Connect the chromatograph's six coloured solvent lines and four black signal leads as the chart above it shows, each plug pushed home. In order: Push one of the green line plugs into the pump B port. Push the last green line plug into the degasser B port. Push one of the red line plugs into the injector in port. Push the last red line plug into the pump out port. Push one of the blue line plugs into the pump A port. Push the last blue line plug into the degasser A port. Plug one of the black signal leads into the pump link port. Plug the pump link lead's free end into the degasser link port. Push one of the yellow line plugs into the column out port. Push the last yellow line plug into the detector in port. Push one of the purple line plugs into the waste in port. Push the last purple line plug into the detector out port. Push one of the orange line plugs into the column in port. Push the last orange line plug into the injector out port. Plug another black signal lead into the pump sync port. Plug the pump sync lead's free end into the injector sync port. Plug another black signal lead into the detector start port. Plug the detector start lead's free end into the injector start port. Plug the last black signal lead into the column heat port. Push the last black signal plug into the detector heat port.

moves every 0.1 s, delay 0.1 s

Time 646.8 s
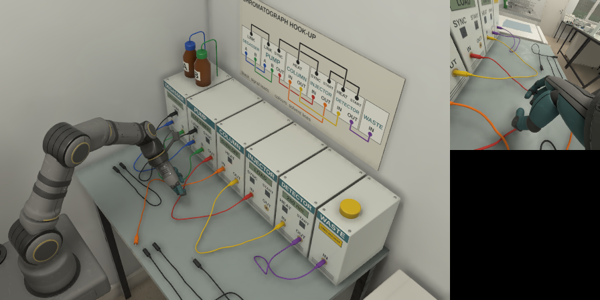C543 R462770496542588522515518403014t515521591i514558591m506537563e404681453

R443505457499536500500
R443507457496535499500
R444511457493533500500
R447515459491532501500
R455521465490533504500
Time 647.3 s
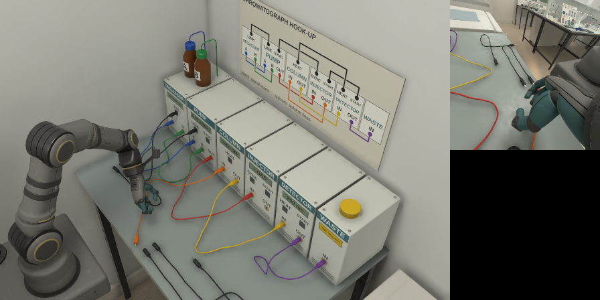C543 R441772478548588500471516406014t515521591i514558591m506537563e399678450

R464526473490535506500
R476527481491537506500
R484525488492537506500
R491520493495530504500
R495514496497521503500
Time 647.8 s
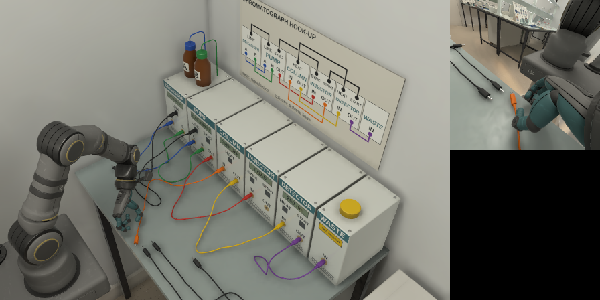C543 R429782468536588470431503427014t515521591i514558591m506537563e407684456

R498508498
hold
R500502500500502500500
R501500500500501500500
R501500500
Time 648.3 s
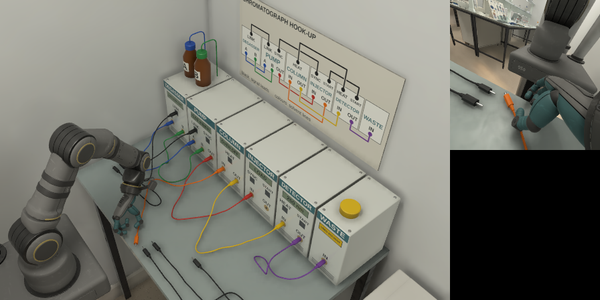C543 R428785468530588463422500438014t515521591i514558591m506537563e409686457

hold
R501500499
R503502497e505501497
R505504493e508502495
R507506490500501500500e511503494
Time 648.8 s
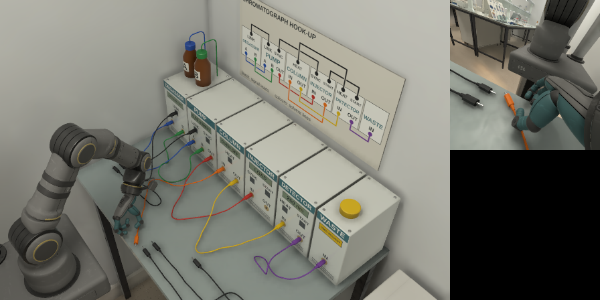C543 R428785467529588463422500438014t515521591i514558591m506537563e410686457

R509508489e511504494
R509510489500502500500
R508510490
R507509492
R505506494500502500500e508504497
